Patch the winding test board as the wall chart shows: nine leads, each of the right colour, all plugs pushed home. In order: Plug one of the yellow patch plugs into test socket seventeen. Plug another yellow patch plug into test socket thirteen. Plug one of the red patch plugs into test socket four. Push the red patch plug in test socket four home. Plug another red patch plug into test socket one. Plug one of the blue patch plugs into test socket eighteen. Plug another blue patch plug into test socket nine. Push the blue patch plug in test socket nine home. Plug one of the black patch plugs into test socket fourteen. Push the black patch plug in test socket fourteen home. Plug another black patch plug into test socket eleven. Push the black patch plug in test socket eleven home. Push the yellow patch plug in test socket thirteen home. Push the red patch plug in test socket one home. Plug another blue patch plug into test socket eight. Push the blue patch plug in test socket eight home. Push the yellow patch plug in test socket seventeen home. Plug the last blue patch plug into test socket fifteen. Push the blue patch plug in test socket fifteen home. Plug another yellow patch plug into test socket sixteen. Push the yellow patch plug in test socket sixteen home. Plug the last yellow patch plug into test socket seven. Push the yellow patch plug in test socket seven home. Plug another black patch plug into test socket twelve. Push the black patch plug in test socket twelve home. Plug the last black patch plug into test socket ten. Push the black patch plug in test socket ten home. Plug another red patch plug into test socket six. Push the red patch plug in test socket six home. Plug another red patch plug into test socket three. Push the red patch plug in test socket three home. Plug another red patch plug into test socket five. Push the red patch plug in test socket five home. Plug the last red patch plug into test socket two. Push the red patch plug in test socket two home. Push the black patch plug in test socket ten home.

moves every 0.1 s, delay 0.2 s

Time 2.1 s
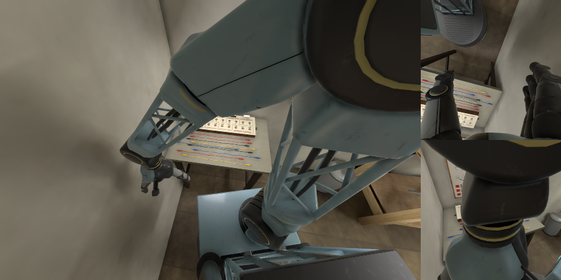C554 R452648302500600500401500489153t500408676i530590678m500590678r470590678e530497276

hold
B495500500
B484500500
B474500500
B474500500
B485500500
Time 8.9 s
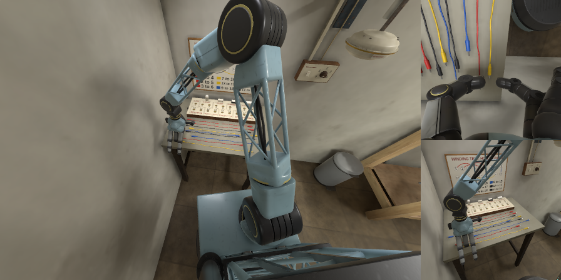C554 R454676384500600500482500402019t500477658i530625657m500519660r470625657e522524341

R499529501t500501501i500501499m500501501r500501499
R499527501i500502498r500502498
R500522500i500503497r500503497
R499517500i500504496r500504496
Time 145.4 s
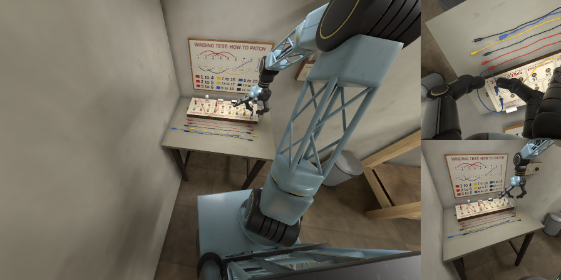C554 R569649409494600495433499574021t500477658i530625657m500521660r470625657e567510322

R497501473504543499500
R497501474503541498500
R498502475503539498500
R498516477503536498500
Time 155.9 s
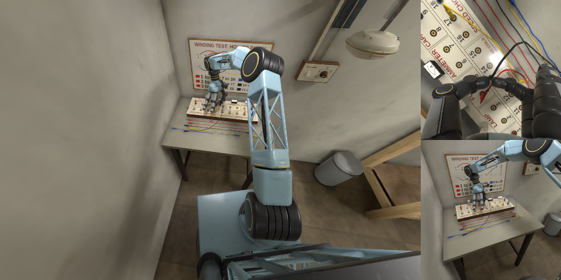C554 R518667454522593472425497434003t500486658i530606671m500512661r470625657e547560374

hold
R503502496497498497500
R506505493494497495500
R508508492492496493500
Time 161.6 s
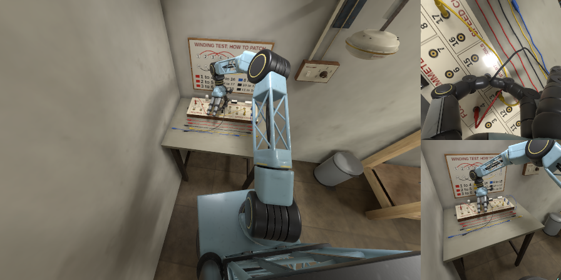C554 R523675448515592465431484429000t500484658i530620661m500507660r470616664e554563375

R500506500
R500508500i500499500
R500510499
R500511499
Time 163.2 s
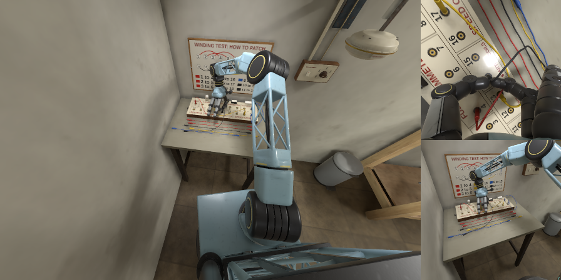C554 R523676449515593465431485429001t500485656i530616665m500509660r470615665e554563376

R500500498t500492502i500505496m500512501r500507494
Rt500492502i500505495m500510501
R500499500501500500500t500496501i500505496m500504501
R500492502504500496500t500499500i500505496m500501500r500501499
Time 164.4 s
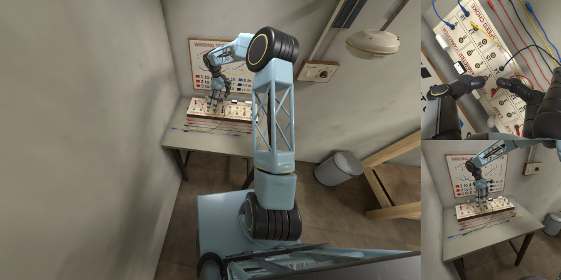C554 R523647455529596501434521428021t500477658i530624657m500521660r470624657e547538359

R447496462499480508500
R438508455495479509500
R438508453494479509500
R439508453493479508500
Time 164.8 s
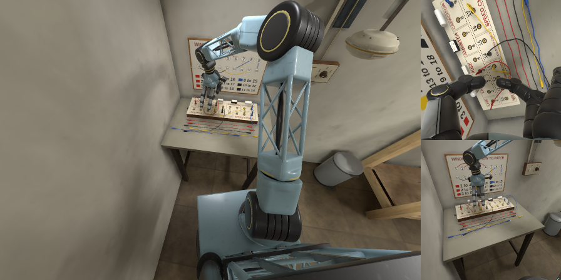C554 R500644439516598507456514411021t500477658i530624657m500521660r470624657e549527348

R437509453492479508500
R437510454491479508500
R440514455491480507500
R448528462492483505500
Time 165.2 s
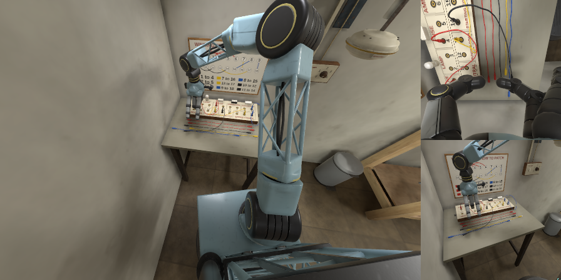C554 R476647421505600501482502402021t500477658i530624657m500521660r470624657e546526347

R460543471494487504500
R476552483496492503500e491527527
R489550492498496502500e494526525
R497540498
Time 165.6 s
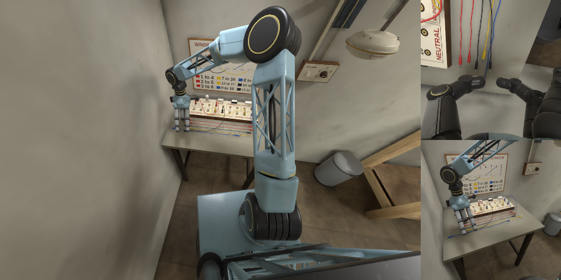C554 R458663408501600493502493400021t500477658i530624657m500521660r470624657e540535356

R500527499
R501513499
hold
hold
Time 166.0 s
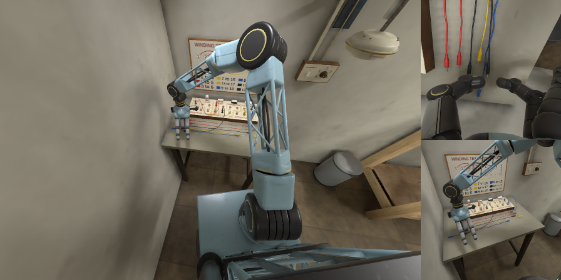C554 R457676407500600493503493400021t500477658i530624657m500521660r470624657e538541361

hold
R499509501t500503500m500497500
R498519501500501500500t500502499i500499501m500496498r500499501
R498526501t500501500i500501500m500499500r500501500
R498527501500501500500t500501499i500500501m500498499r500500501
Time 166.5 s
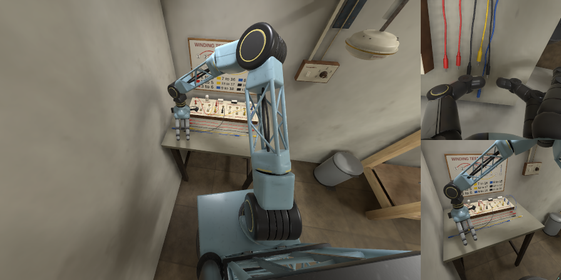C554 R457680407500600492502492400017t500479658i530624657m500519660r470624657e537543363

R499523501t500504498i500495504m500494497r500495504
R499518500t500499500i500499500m500500501r500499500
R500509499t500502499i500499500m500497499r500500499
Rt500500501i500503497m500503502r500503497
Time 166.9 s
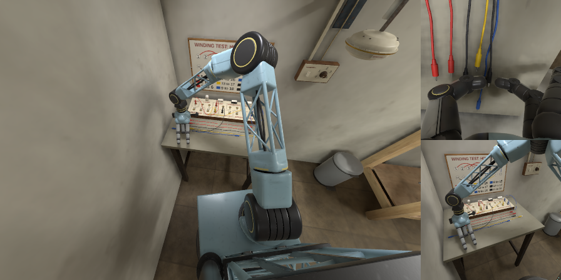C554 R456690407500600492501492400011t500480657i530621660m500515658r470619662e535549366

Rt500500501r500503497
Ri500502499r500503497
Rt500501501m500500501r500508493
Rt500505500m500496500r500508493
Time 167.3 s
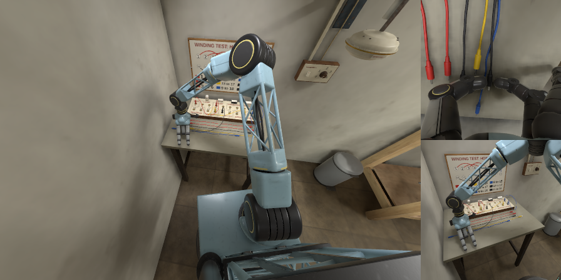C554 R456691407500600492502492400014t500480658i530624657m500517660r470617664e534549367

Rm500495500
Rt500505500m500495500
Rt500504500m500495500
Rt500503500m500495500
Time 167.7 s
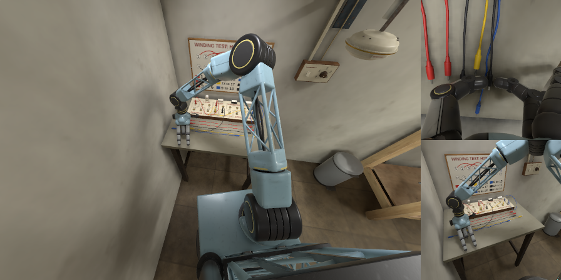C554 R456691407500600492502492400006t500484658i530624657m500513660r470621661e534549367

Rt500500499m500497499
Rt500507496i500495504m500488493r500501499
R500500501t500512492i500493506m500480487r500497502
Rt500515490i500493506m500476484r500494505
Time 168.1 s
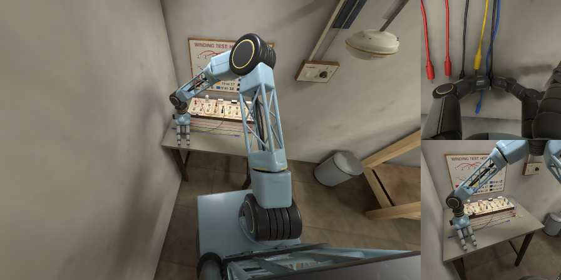C554 R456691407500600492501492400003t500485658i530624658m500511661r470621661e534549366

Ri500492506r500493505
Ri500492506r500495503
Ri500492506r500496503
Rt500516490i500492505r500493504
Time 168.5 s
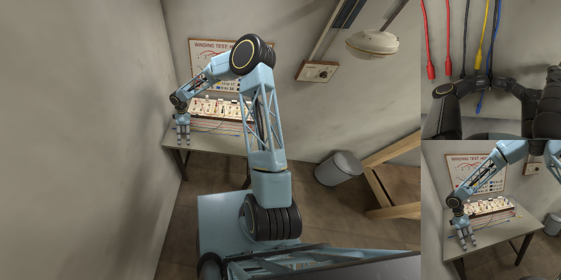C554 R456691408500600492501492400003t500485659i530615665m500511660r470612667e534549367

Ri500492505r500493504
Ri500493504r500496502
Ri500493504m500476484r500495503
R501494499r500494503
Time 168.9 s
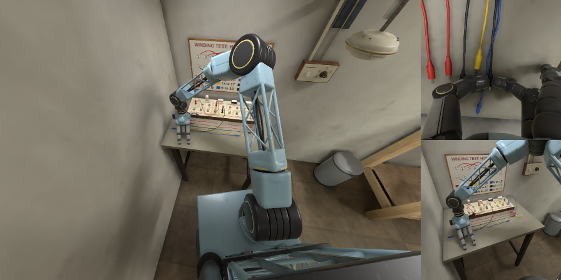C554 R456691408500600492502492400003t500485659i530605672m500511661r470604672e534549367

R501486499
R501481495i500496502
R502480490500498500500r500497501
R505487479500495500500
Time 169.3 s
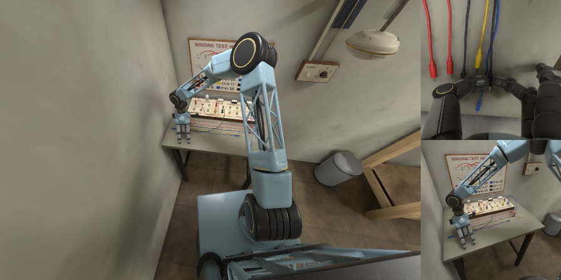C554 R457687407500600492501492400003t500485659i530600674m500511661r470599675e536546364

R507498468500492500500i500498500r500497501
R506509473500494500500
R503516486499497500500i500498501
R501519495499499500500
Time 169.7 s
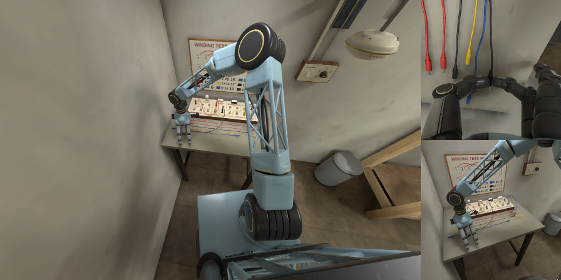C554 R459683397500600493510493401003t500485659i530596676m500511661r470595676e537540360

R500518499
R500511500
hold
hold
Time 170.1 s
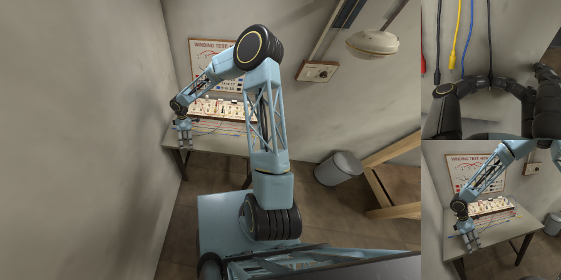C554 R459690395501600492511492401003t500485659i530597676m500511661r470595676e536544363

hold
Rt500510494i500498501m500484491
Rt500502499i500499500m500497499
R501502499t500499500i500501500m500501500
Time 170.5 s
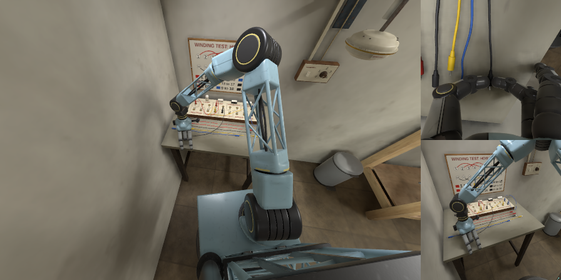C554 R459690395501600491511491401003t500485659i530598675m500511661r470595676e536544363

Ri500501500
Rt500498500i500499500m500501500
Rt500498500i500498501m500502500
Rt500495500m500505500
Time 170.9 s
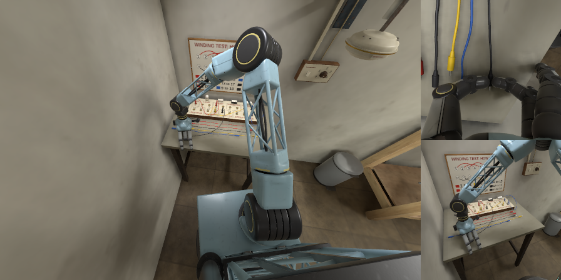C554 R459690395501600491511491401004t500485659i530600674m500512661r470595676e536544363

Rt500492500i500509495m500508500r500513493
Rt500493499i500513493r500520489
Rt500496499i500522485m500504499r500520488
Ri500515488r500517488
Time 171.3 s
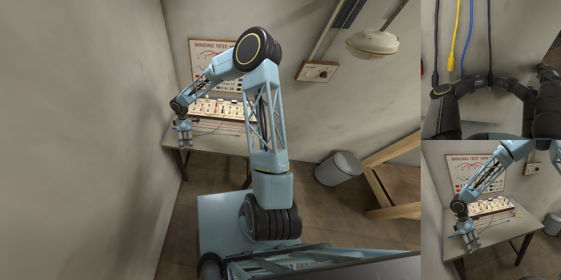C554 R459691395501600491511491401016t500479659i530604672m500518661r470601673e536544363

Ri500508493r500511491
Ri500505495r500507494
Rr500504497
Rt500501500
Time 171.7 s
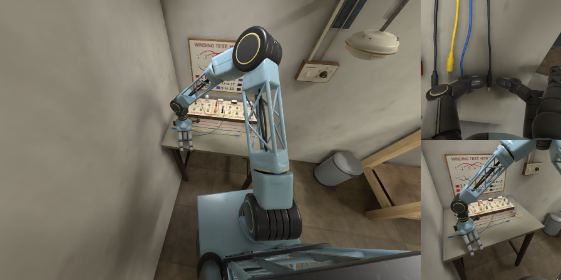C554 R459691395501600492511492401020t500477657i530622659m500520660r470622659e536543363

Rr500501499
R500497500
R500490500
R500481499
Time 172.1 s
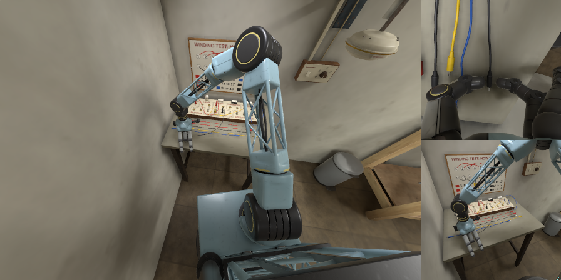C554 R459691395501600492511492401020t500477657i530624657m500520660r470624657e536543362

R501473499
R501471499
R501476500
R500484500
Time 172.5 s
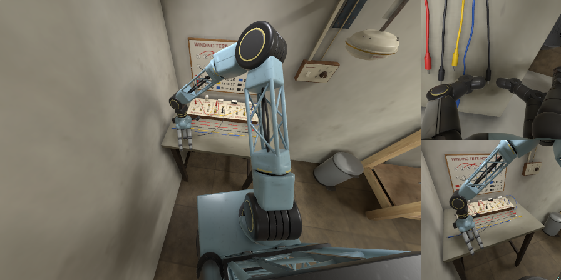C554 R460682395500600493511493401020t500478657i530624657m500520660r470625657e539537358

hold
R501498500
hold
R500500500
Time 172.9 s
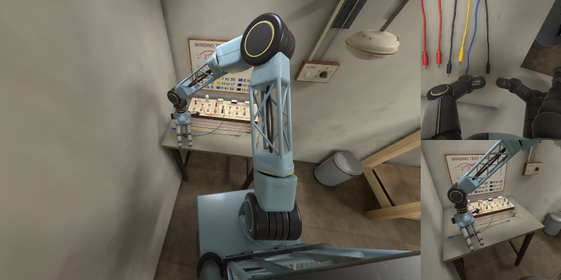C554 R460676395500600492511492401020t500478657i530624657m500520660r470625657e540535356

R500504500
R500514500t500502500i500499501m500497499r500499501
R500524501t500500501i500501500m500499500r500501500
R500531501t500501500m500499500r500500501
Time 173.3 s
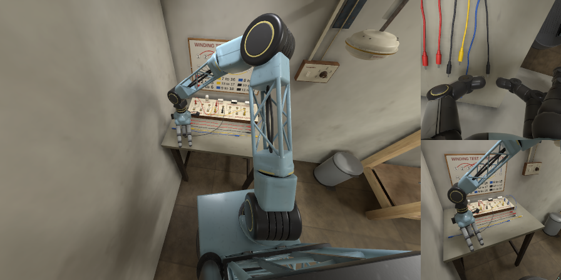C554 R460678395500600492511492401019t500478657i530624657m500520660r470624657e539537358

R500532501t500503499i500496504m500495498r500496504
R500527500t500500499i500499501m500500501r500499500
R500518500t500500501m500501501r500501499
R500508500t500500501i500502498m500502501
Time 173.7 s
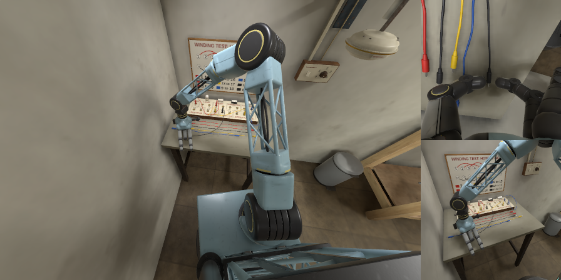C554 R460690395501600492511492401015t500479657i530623658m500517659r470623659e536544363

Rt500498504
Rt500497503i500501499m500499500
R501506498t500499502i500499501m500496499r500495504
Rt500502501i500496503m500491497r500493506
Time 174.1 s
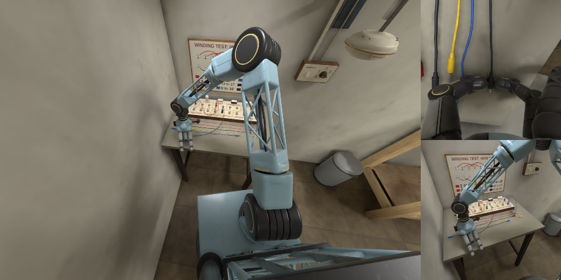C554 R459692396500600493511493401014t500481655i530623659m500518659r470625657e535544363

Rt500507498i500494505m500485492r500493506
R501505498t500511496i500492506m500481489r500492506
Rt500509498i500492506m500486493r500492506
Rt500509498i500492506r500492506
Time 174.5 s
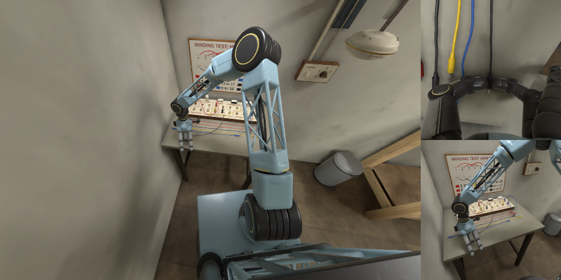C554 R460692396500600493511493401004t500483653i530617664m500510656r470617663e536544363

Rt500510498i500492505m500485493r500492505
Rt500510497i500493504m500484492r500492505
Rt500511496m500484491r500493504
R501500498i500492505r500492504
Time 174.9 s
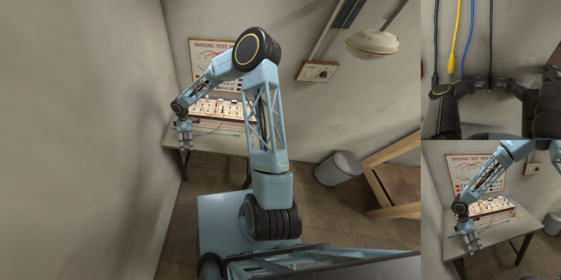C554 R460692396500600493511493401003t500484654i530611668m500510657r470608670e536544363

R501491498
R500478499497504500500i500492505m500483490r500494503
R500465501491513500500i500494503r500495502
R503464504487522499500
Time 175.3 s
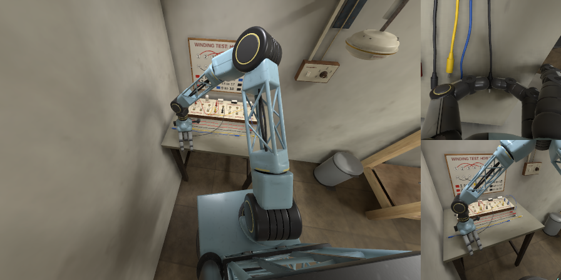C554 R460688395500600491508491401003t500485655i530603673m500511658r470599674e537542362

R506474511487529496500i500497501m500482489r500497501
R509485518488534494500i500496502
R511493524489536493500
R514497527490537493500i500496502
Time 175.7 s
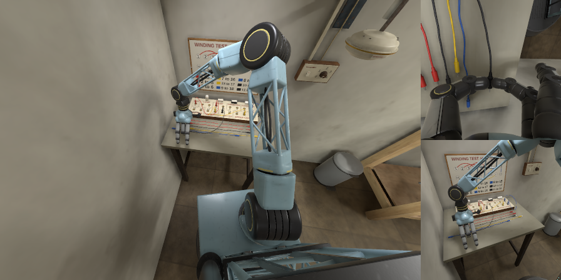C554 R462676399498597474468475409003t500485655i530599675m500510658r470595676e541542362

R514498527489537494500
R514498526489536496500
R514499527488536498500
R515498527488536499500
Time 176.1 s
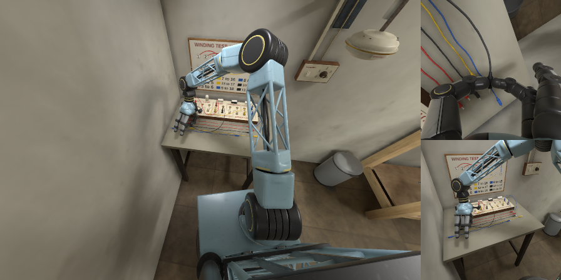C554 R467675410488592462423468445003t500485655i530595676m500510658r470595676e543548366

R515499527488536501500
R514502527490533502500
R512513528492525500500
R509521527495517498500
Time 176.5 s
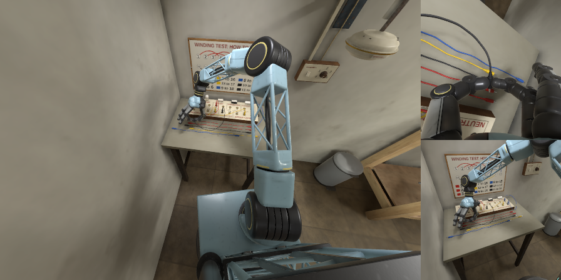C554 R473675422467585459407463498003t500485656i530595676m500510658r470595676e551553370

R504523521497508497500
R502516513500502497500
R501509505
hold
